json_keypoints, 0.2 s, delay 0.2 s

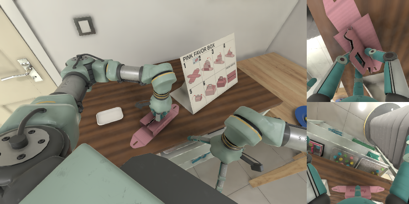R 363 -49 65, 0 0 -100, -76 65 0, 142, tips 0 -108 127, 95 55 129, -96 55 128. L 411 217 68, 1 1 -100, 19 98 1, 10, tips 0 28 146, 6 0 149, -6 0 149. Base. Head 33 49. Camera 91 44 591, 55 36 -75, 54 -84 0
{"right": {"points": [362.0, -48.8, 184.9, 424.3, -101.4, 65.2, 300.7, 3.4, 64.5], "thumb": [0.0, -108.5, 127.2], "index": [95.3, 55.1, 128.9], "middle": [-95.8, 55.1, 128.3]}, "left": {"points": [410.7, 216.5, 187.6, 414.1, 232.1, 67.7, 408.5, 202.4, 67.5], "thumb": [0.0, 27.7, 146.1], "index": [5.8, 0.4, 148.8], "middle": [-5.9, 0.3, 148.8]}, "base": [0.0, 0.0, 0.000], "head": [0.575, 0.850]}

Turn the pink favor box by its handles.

{"right": {"points": [363.0, -50.9, 179.4, 425.1, -104.3, 60.0, 301.5, 0.6, 58.8], "thumb": [0.0, -109.2, 127.2], "index": [95.6, 55.1, 128.6], "middle": [-96.1, 55.2, 128.0]}, "left": {"points": [410.7, 215.5, 184.2, 413.0, 230.4, 64.2, 407.6, 200.6, 64.2], "thumb": [0.0, 23.2, 145.1], "index": [-7.2, 4.4, 141.8], "middle": [7.1, 4.3, 141.8]}, "base": [0.1, -0.1, 0.000], "head": [0.574, 0.849]}
